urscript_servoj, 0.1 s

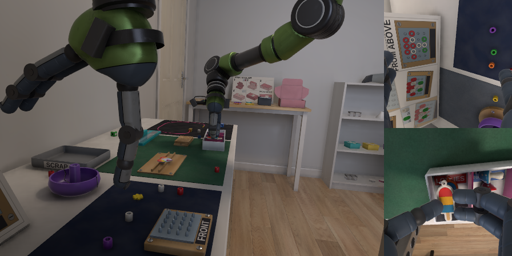R joints 33 0 73 31 -99 50, 370 -344 37, 0 0 -100, 9 -100 0, 11, tips 0 -14 130, 12 14 131, -12 14 131. L joints 8 -9 105 -1 -105 -8, 451 265 162, 50 0 -87, -87 0 -50, 126, tips 0 75 145, 12 -74 147, -12 -74 147. Torso joints 832. Base. Camera 257 520 233, 21 -96 -19, -97 -22 4
servoj([0.5798, -0.0037, 1.2810, 0.5360, -1.7301, 0.8682]) # right
rq_move(234) # right
set_thumb([0.000, -0.014, 0.130]) # right
set_index([0.012, 0.014, 0.131]) # right
set_middle([-0.012, 0.014, 0.131]) # right
servoj([0.1389, -0.1588, 1.8265, -0.0257, -1.8408, -0.1451]) # left
rq_move(0) # left
set_thumb([0.000, 0.075, 0.145]) # left
set_index([0.012, -0.074, 0.147]) # left
set_middle([-0.012, -0.074, 0.147]) # left
set_torso([0.832])
set_base([0.000, 0.000, 0.0000])

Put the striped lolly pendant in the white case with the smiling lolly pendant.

servoj([0.5896, 0.0103, 1.2394, 0.5224, -1.7092, 0.8471]) # right
rq_move(255) # right
set_thumb([0.000, -0.010, 0.128]) # right
set_index([0.012, 0.011, 0.130]) # right
set_middle([-0.012, 0.010, 0.129]) # right
set_base([0.000, 0.000, -0.0001])
